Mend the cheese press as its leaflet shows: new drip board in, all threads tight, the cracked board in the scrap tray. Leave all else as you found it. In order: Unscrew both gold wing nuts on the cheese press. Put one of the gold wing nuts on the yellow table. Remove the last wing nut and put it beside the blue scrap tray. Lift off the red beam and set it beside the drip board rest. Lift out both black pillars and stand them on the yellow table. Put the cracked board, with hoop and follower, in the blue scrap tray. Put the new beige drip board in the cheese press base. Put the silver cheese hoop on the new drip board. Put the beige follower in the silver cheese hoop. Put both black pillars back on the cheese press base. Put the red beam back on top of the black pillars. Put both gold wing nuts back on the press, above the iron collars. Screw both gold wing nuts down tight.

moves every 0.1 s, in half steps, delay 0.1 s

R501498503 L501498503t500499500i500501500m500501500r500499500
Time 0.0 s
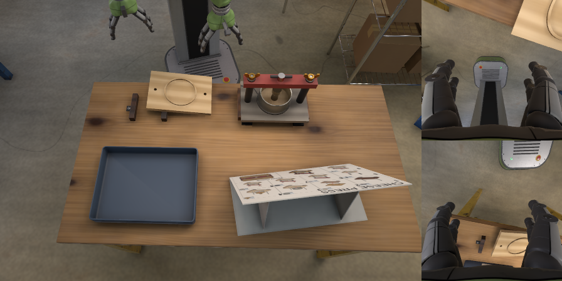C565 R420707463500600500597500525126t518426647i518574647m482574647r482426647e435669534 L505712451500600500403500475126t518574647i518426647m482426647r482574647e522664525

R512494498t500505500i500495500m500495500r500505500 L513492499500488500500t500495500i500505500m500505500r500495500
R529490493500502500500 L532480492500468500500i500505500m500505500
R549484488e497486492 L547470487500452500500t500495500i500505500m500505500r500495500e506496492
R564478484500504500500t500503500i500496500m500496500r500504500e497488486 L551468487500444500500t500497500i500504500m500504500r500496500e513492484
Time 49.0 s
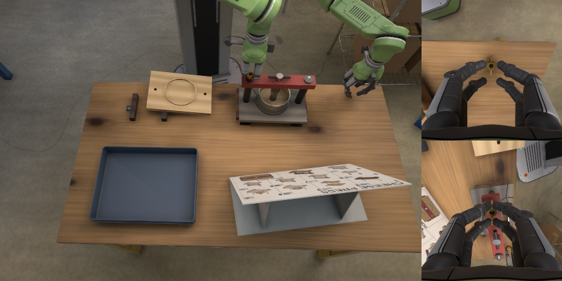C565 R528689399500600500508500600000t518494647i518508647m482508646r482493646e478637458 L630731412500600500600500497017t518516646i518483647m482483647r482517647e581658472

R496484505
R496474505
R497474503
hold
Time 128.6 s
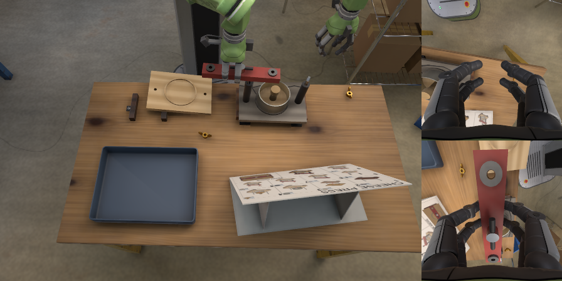C565 R508686395501600500511500599033t519476646i518525646m482525646r482476646e469645459 L600700433500600500599500514032t518523647i518476647m482476647r482524647e559660495

R400536490501506503500
R398536489499506502500
R399536491500506500500
R399536491500504500500
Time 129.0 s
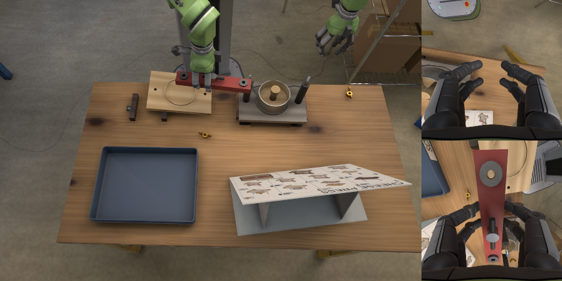C565 R486695393501600501515499599033t519476646i518525646m482525646r482476646e459651463 L600700433500600500599500514032t518523647i518476647m482476647r482524647e559660495

R399536491500504500500
R401536492500506500500
R402534490499506502500
R402534490499506502500
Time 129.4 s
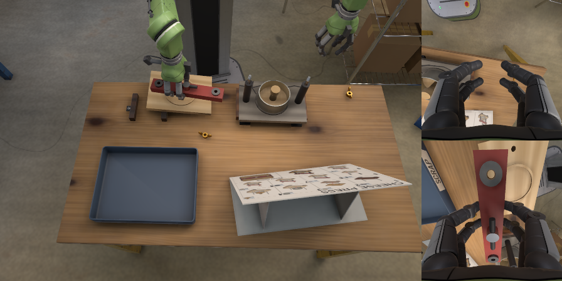C565 R465703391501600501519499598033t519476646i518525646m482525646r482476646e453655465 L600700433500600500599500514032t518523647i518476647m482476647r482524647e559660495

R402534490500506500500
R402534490500506500500
R402534490499504502500
R405534492499504502500
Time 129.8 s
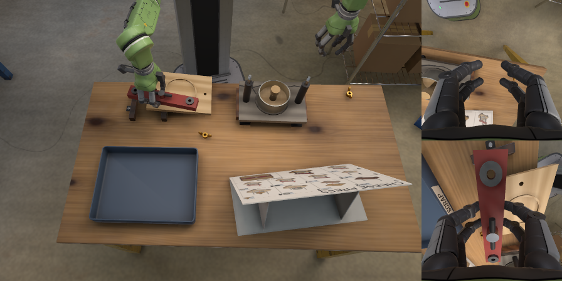C565 R443711389501600501522498597033t519476646i518525646m482525646r482476646e447658465 L600700433500600500599500514032t518523647i518476647m482476647r482524647e559660495

R412532492499504502500
R422530495497504501500
R437526495
R451522496500502500500
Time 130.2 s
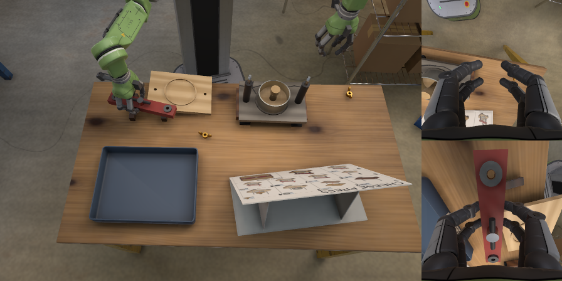C565 R426718387501600501525499597033t519476646i518525646m482525646r482476646e442660462 L600700433500600500599500514032t518523647i518476647m482476647r482524647e559660495

R466520498500502500500
R480516500
R491506501
R499500502
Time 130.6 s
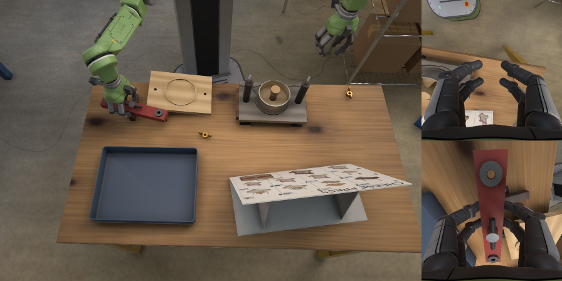C565 R421722387501600501526498597033t519476646i518525646m482525646r482476646e440660461 L600700433500600500599500514032t518523647i518476647m482476647r482524647e559660495

hold
hold
Rt500534483m500451470
hold
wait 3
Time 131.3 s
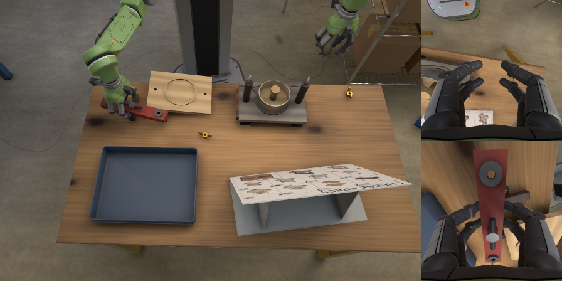C565 R421723387501600501526499597033t519476646i518525646m482525646r482476646e440660461 L600700433500600500599500514032t518523647i518476647m482476647r482524647e559660495

R502496501
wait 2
R501498503
hold
R501498503
R501506503
R501516503498500499500
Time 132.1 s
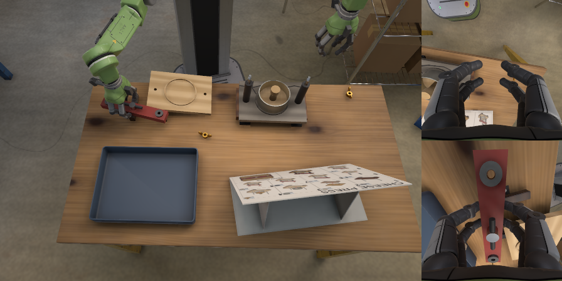C565 R421723387501600501526499597033t519476646i518525646m482525646r482476646e440661461 L600700433500600500599500514032t518523647i518476647m482476647r482524647e559660495

R501526503
R499532502
R499532502
R499526502
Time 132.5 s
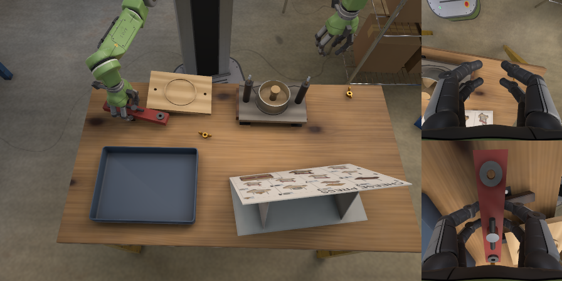C565 R421730387501600501526499597033t519476646i518525646m482525646r482476646e440663461 L600700433500600500599500514032t518523647i518476647m482476647r482524647e559660495

R501514503
hold
hold
Rt500518494i500472490m500472489r500527490 L497498497500502500500t500504500i500497500m500497500r500503500
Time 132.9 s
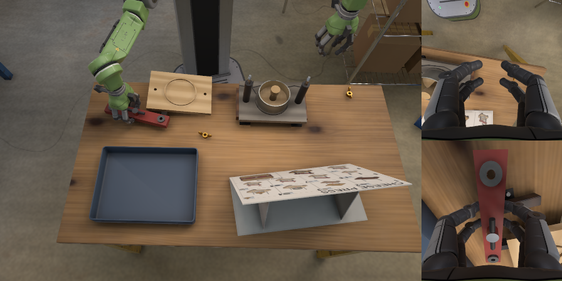C565 R421732387501600500526499597033t519476646i518525646m482525646r482476646e440664461 L600700433500600500599500514032t518523647i518476647m482476647r482524647e559660495

Rt500501500i500499500m500499500r500501500 L491494490500504500500
Rt500499500i500501500m500501500r500499500 L489492484500504500500
R498492504t500499500i500501500m500501500r500499500 L486492481500506500500i500499500
R498460504t500499500i500501500m500501500r500499500 L485490478500508500500
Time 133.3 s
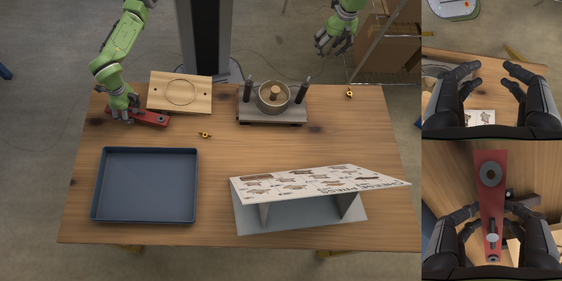C565 R421732387501600501526499597037t519474646i518527646m482527647r482473647e440664461 L598699430500600500599500511038t518527647i518473647m482474647r482526647e559659492

R504424502t500498500i500502500m500502500r500499500 L484488476498510499500
R521412502500506500500t500491500i500508500m500509500r500491500 L482488475498510499500
R541420507502512501500t500490500i500509500m500509500r500490500 L481488474499512502500
R564436508502516501500 L481486472499514502500
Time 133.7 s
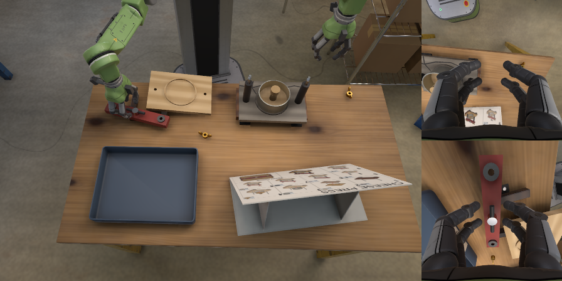C565 R424718387501600500529500596047t519469646i518532647m482532647r482469647e442659462 L594697424500600500600500504038t518527647i518473647m482473647r482527647e559657489

R586448509501520498500 L482486471500514500500
R597460511501524498500 L480488470500514500500
R599468512503526499500 L480488472498514499500
R602472511503526499500 L480486472498514499500
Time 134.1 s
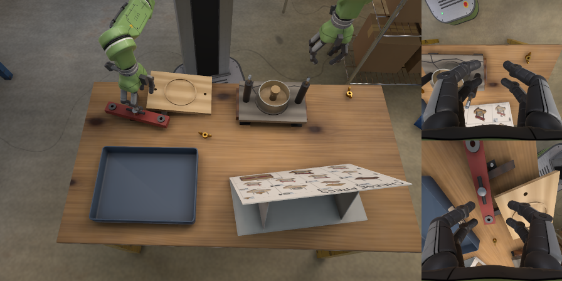C565 R440708388501600500541500591057t519463646i518537647m482536647r482464647e446658464 L590695418500600500600500494038t518527647i518473647m482473647r482527647e559655485

R602472511500526500500 L480488472500514500500
R601474513500528500500 L480488472499516502500
R601474513501528498500 L480488472499516502500
R602474511501528498500 L480486472498514499500
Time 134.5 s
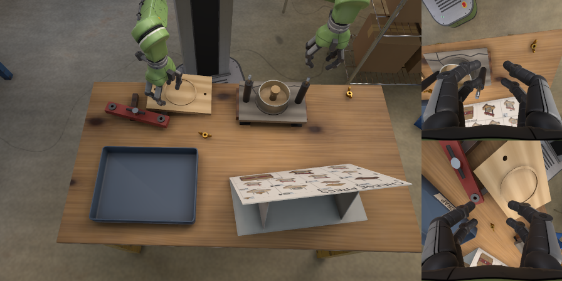C565 R464702390500600500561500579057t519463646i518537647m482536647r482463647e454657464 L585692411500600500598500482038t518527647i518473647m482473647r482527647e559652479

R600474510501530498500 L480488472498514499500
R599474512501530498500 L480488472500514500500
R599474512501528498500 L480488472500514500500
R599474512500526500500 L480488472497514501500
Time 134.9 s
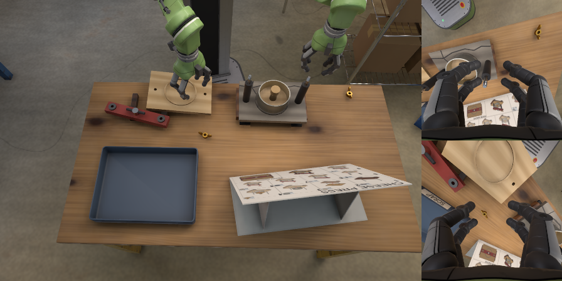C565 R486696392500600500577500564057t519463646i518537647m482536647r482463647e461656461 L581690404500600500596500471038t518527647i518473647m482473647r482527647e558649474

R599472512500526500500 L480490472497512501500
R599472512501524498500 L481490474500510500500
R599474512499524497500 L482492477500510500500
R599476512499522497500 L485494478498508499500
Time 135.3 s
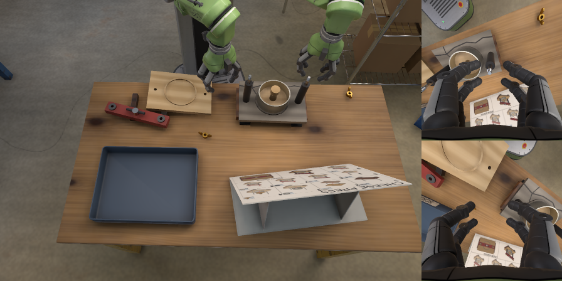C565 R508691393499600500588500548057t519463646i518537647m482536647r482463647e472652456 L577688398500600500593500463038t518527647i518473647m482473647r482527647e557647469

R595480513498520499500 L486498483498506499500
R579490510500514500500 L488502488
R558500507501510498500 L492504492500502500500
R529502504
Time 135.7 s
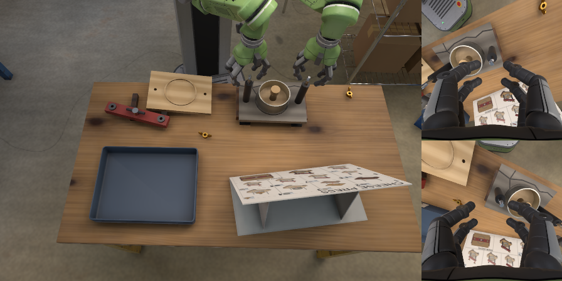C565 R528688395499600500593501536057t519463646i518537647m482536647r482463647e483650452 L574688394500600500591500459038t518527647i518473647m482473647r482527647e556647466

L496498500
R495498502
L497498503
hold
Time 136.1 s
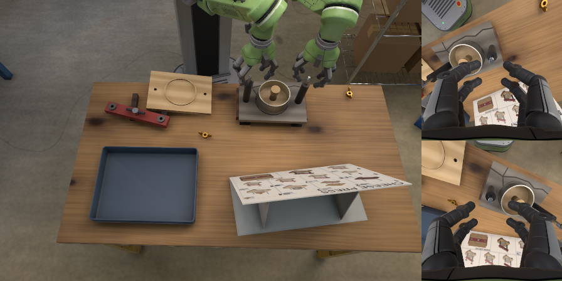C565 R530689395500600500594500535057t519463646i518537647m482537647r482463647e483650452 L574689393500600500591500459038t518527647i518473647m482473647r482527647e556647466

hold
hold
R499498502
hold
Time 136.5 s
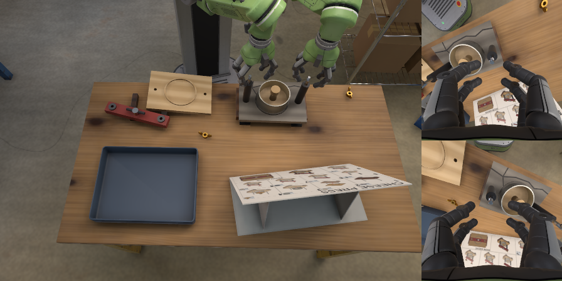C565 R530689395500600500594500535057t519463646i518537647m482537647r482463647e483650451 L574689394500600500591500459038t518527647i518473647m482473647r482527647e556647466

R497498503 L497496503
R495498502
L497498503
hold
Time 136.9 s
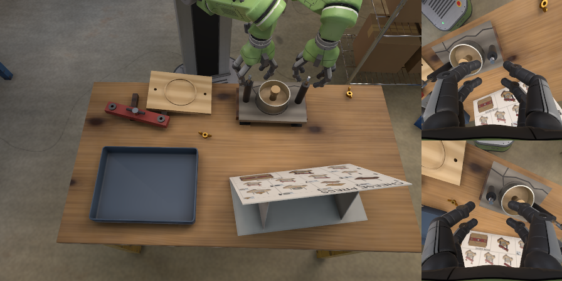C565 R530688395500600500594500535057t519463646i518537647m482537647r482463647e483650452 L574688394500600500591500459038t518527647i518473647m482473647r482527647e556647466

hold
R497516501498500499500t500502500i500497500m500497500r500503500 L497516501
R496538500t500505500i500495500m500495500r500505500e494518504 L497538501500502500500
R496564500m500495500r500505500e493528506 L497564501e500514500
R497580501t500504500i500495500m500495500r500505500 L499580502
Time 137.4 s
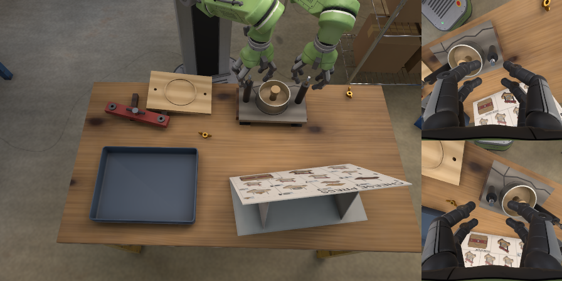C565 R530694395500600500594500535051t519466646i518534647m482534647r482466647e482654453 L574694393500600500591500458038t518527647i518473647m482473647r482527647e556649467

R499570502t500504500i500495500m500495500r500505500 L498572504
R499548502t500504500i500495500m500495500r500505500 L499548502
R498522504i500495499m500495499r500505499 L499524502
R497506503t500513497i500481495m500481495r500519495
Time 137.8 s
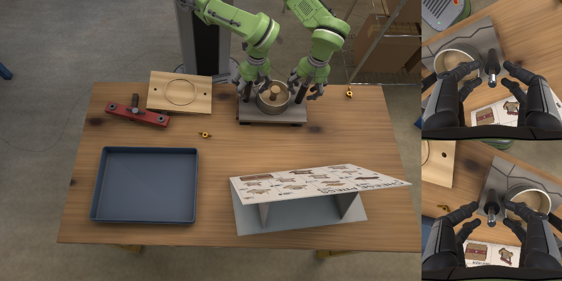C565 R530707395500600500594500535042t519471646i518529647m482529647r482471647e481659453 L574707393500600501591501458038t518527647i518473647m482473647r482527647e556653468

Rt500502500i500496499m500496499r500504499
Rt500499501i500503501m500503501r500497501
Ri500509503
hold
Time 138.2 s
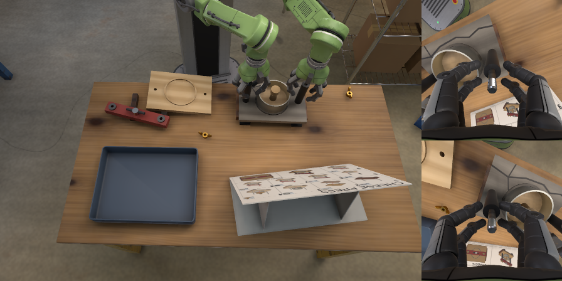C565 R529708395500600500594500535033t519474646i518524646m482523646r482477646e481659454 L574708393500600500591500458038t518527647i518473647m482473647r482527647e556654468

Rt500504500i500496500m500495500r500505500 Lt500494500i500504500m500504500r500495500
Rt500510500i500488500m500489500r500511500 L497498503t500489500i500510500m500510500r500489500
Rt500505500i500496500m500497500r500503500 Lt500488500i500512500m500512500r500488500
Rt500507498i500490497m500491497r500509497 Lt500496499i500505499m500505499r500495499
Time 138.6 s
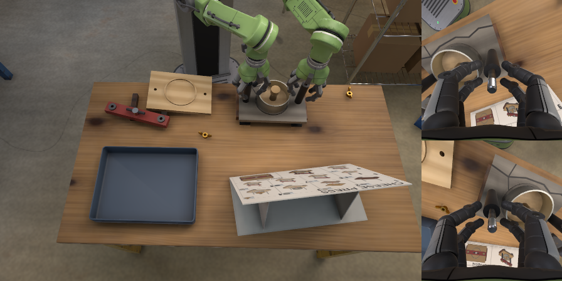C565 R529708395500600500594500535024t519480647i518520647m482519647r482480647e481659454 L574708393500600500591500458025t518520647i518478647m482479647r482521647e556654469

Rt500503500i500499500m500497500r500503500 Lt500492496i500511495m500511495r500489495
Rt500502500 Lt500485493i500519491m500518492r500482491
Rt500499500i500501500m500498501r500502501 Lt500483492i500522490m500520491r500480490
Rt500504498i500491497m500495498r500505498 Lt500482493i500523491m500515494r500485494
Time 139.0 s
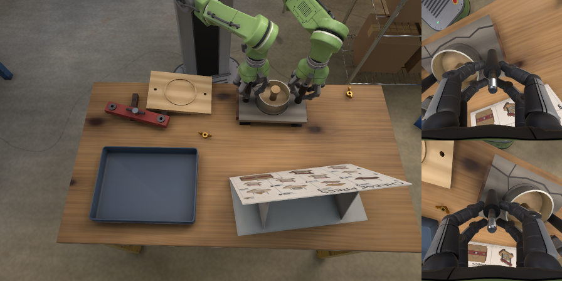C565 R529708395500600500594500535022t519482647i518520647m482516646r482484646e481659454 L574708393500600500591500458019t518517646i518483645m482493642r482506641e556654469

Rt500511496i500482493m500486494r500514494
Rt500518493i500475489m500479490r500521490
R498490504m500483492r500517492 L497490501i500523490
R497474503t500518493i500475489m500487494r500513494 L497474501
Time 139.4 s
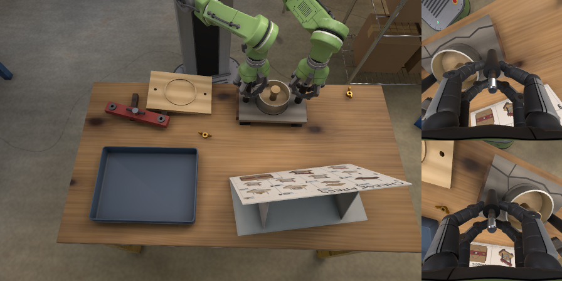C565 R529708395500600500594500535018t519483646i518517646m482506642r482494642e481659454 L574708393500600500591500458018t518517646i518483646m482494642r482505642e556654468

R497452501 L499452502e501496492
R497426501t500517493 L498424504
R497406501 L497404503
R499392502e509426489 L497392501e503468488
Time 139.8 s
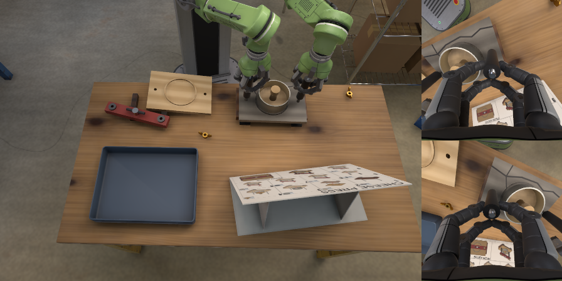C565 R529696395500600499594500535018t519483646i518517646m482505642r482494642e482653452 L574696393500600499591500458018t518517646i518483646m482494642r482505642e556650467

R499392502 L499392502
R499396502 L498396499
R494416499 L502414505
R485444489 L515444511
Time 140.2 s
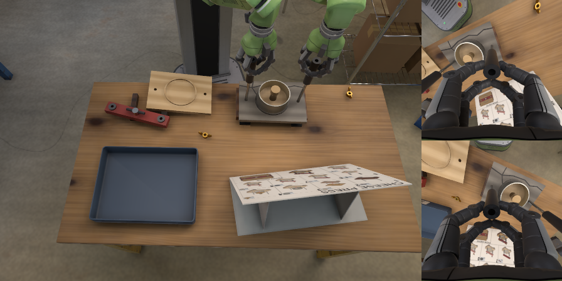C565 R530674395500600499594500535018t519483646i518517646m482505642r482494642e483637451 L574674393500600499591500458018t518517646i518483646m482494642r482505642e557638464

R472480475 L531478520
R458516460 L548514530
R450540450 L558540536
R449556447 L562558538
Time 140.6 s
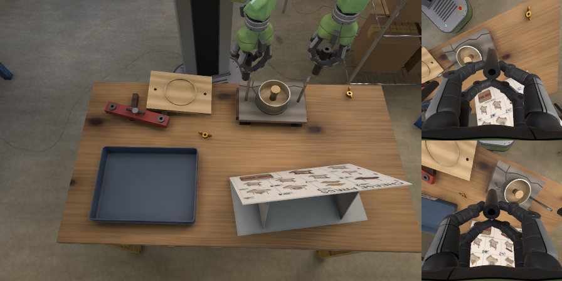C565 R523672388500600500594500535018t519483646i518517646m482505642r482494642e480637447 L582672398500600500591500458018t518517646i518483646m482494642r482505642e561639468

R452566451 L558568536
R456576459 L549576532
R463584469 L539584526
R471592477 L530590522
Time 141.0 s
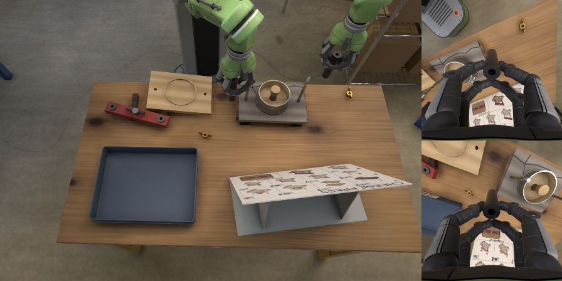C565 R513688378500600500594500535018t519483646i518517646m482505642r482494642e476647443 L594688404499600500591501458018t518517646i518483646m482494642r482505642e565651472

R479594482 L522592516
R485598489 L514596513
R490592493 L509590508
R494580498 L504578506
